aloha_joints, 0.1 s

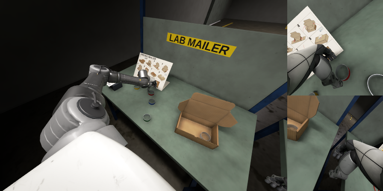R joints 16 77 -53 134 15 -62 82, 487 -349 978, 0 0 -100, 100 -9 0, 50, tips 13 18 134, 25 84 136, 7 84 135, -11 84 131. L joints 41 67 -67 83 50 -31 45, 696 493 920, 0 0 -100, -100 0 0, 80, tips 11 -3 134, 25 -99 136, 6 -99 135, -11 -99 131. Torso joints 865. Base. Camera 114 56 1566, 51 48 -72, 69 -73 0
[0.719, 1.174, -1.166, 1.446, 0.865, -0.544, 0.790, 0.77, 0.011, -0.003, 0.134, 0.025, -0.099, 0.136, 0.006, -0.099, 0.135, -0.011, -0.099, 0.131, 0.272, 1.344, -0.922, 2.336, 0.266, -1.087, 1.423, 0.48, 0.013, 0.018, 0.134, 0.025, 0.084, 0.136, 0.007, 0.084, 0.135, -0.011, 0.084, 0.131, 0.865, 0.000, 0.000, 0.000]

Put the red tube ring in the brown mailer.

[0.700, 1.134, -1.168, 1.392, 0.849, -0.514, 0.780, 0.69, 0.012, -0.008, 0.134, 0.025, -0.095, 0.136, 0.006, -0.094, 0.135, -0.012, -0.093, 0.131, 0.273, 1.343, -0.922, 2.335, 0.266, -1.087, 1.423, 0.48, 0.013, 0.018, 0.134, 0.025, 0.083, 0.135, 0.007, 0.084, 0.135, -0.011, 0.084, 0.131, 0.865, 0.000, 0.000, 0.000]
